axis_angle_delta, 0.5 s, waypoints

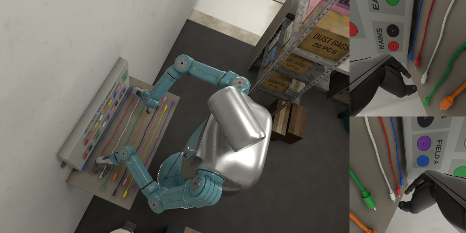R 536 -264 46, 3 -70 -71, 100 4 1, 13, tips 15 28 124, 15 68 126, 6 44 74. L 515 302 49, -1 70 -72, -100 -3 -2, 12, tips 15 -28 124, 15 -67 125, 6 -43 74. Base. Camera 224 421 1346, 3 -42 -91, -92 -37 14

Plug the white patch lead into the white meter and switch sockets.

right position: -0.4 0.5 -3.4; rotation: -1.00 -0.01 -0.01 6.5; gripper: 1.2; thumb: 0.0 0.0 0.0; index: 0.1 0.0 -0.1; middle: 0.0 0.0 0.0
left position: -0.1 -0.3 -3.5; rotation: 1.00 0.07 0.01 7.8; thumb: 0.0 0.1 0.0; index: 0.0 0.1 0.0; middle: 0.0 0.0 0.0
